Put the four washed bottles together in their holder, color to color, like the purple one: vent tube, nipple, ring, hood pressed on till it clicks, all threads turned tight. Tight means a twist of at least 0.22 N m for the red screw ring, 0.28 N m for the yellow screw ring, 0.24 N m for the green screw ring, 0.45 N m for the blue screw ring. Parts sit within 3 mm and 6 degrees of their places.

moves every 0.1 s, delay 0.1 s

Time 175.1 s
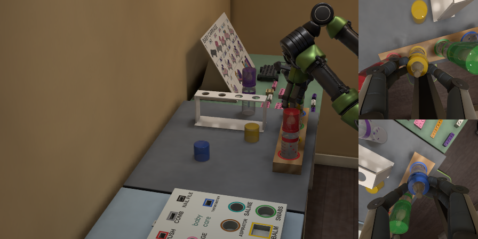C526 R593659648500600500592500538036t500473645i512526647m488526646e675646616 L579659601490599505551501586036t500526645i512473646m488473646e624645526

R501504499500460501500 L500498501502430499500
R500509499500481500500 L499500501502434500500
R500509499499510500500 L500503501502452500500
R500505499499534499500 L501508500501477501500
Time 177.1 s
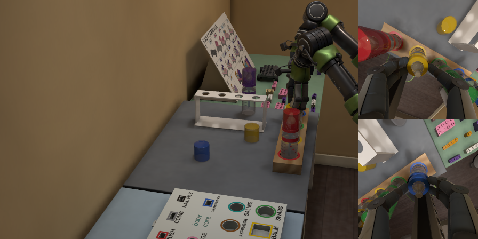C526 R592661648499600500570501572036t500473645i512526646m488526646e669646619 L579659601490599498478500598037t500527645i512473646m488473647e629646522

R501503499499549499500 L502508499500512501500
R501503499499556499500 L501505498499541501500
R500503500499559499500 L501504498499560501500
R500502501500556500500 L501504498499568501500
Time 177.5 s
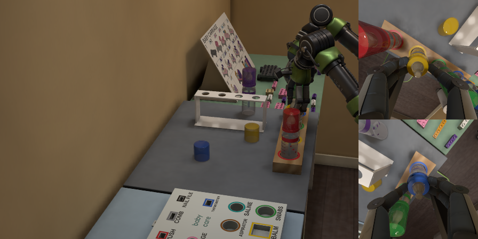C526 R593661648500600499596500529036t500473645i512526646m488526646e674645616 L579660601489599499490500599036t500527645i512473646m488473646e630646521

R499498501500541500500 L501504498500571501500
R500493500500520501500 L500503499500568501500
R500493500500492501500 L500498499500550500500
R501494499501468501500 L500494499500525500500
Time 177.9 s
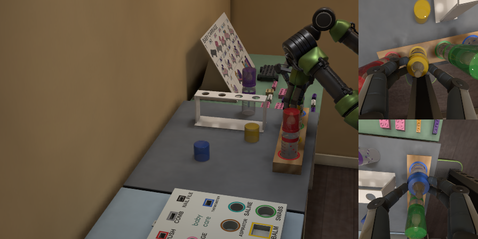C526 R592660648500600498599500488036t500473645i512526646m488526646e679645615 L580661601489599507561502580036t500527645i512473646m488474646e626646525

R501497499501452501500 L501493499500490499500
R501498499501445501500 L501494500501461499500
R501498499501443502500 L501496500501441499500
R501499499501445502500 L501498500501433499500
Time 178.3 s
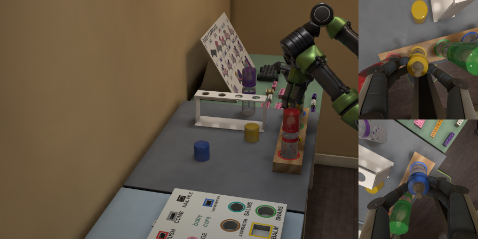C526 R592659648500600500593500538036t500473645i512526646m488526646e675646616 L579659601489599505551501586036t500527645i512473646m488473646e624645526

R501504499500460502500 L500499500502431499500
R500508500500481501500 L500500501502434499500
R500509500500510500500 L500504501502452500500
R500505499499534499500 L501508501501477500500m500510497
